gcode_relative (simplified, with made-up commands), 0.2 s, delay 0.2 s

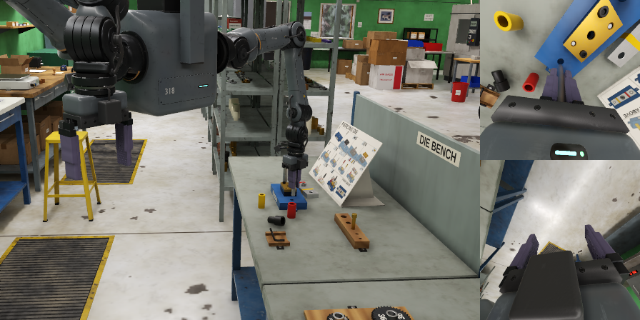R 353 -497 479, 0 0 -100, 0 -100 0, 94. L 120 565 96, 1 0 -100, 27 96 0, 14. Base. Camera 1008 -969 730, -58 76 -29, 79 61 3

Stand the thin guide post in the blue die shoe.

T2 G91 G1 X-1.0 Y-0.3 Z-0.8 A0.0 B0.0 C0.0 S0.5
